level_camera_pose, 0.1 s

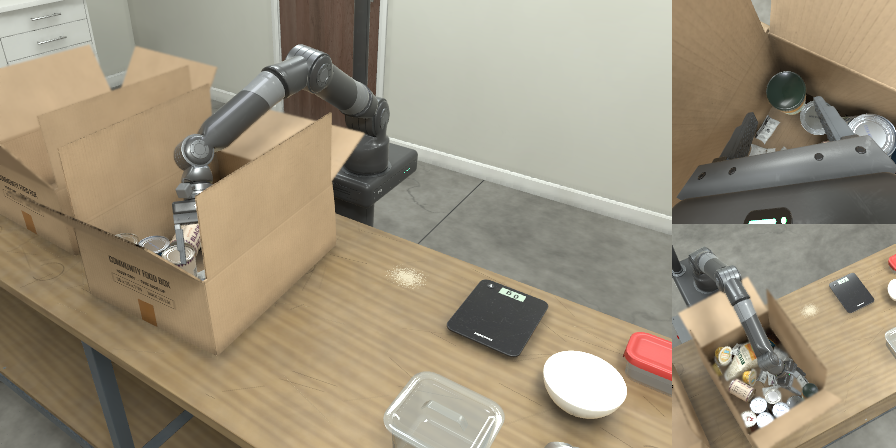R -273 739 1025, 14 79 -60, -98 1 -21, 82. Camera 920, 0 54 84, 100 -1 0
R432685506514579440402501479082

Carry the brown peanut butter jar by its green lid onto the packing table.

R432690502
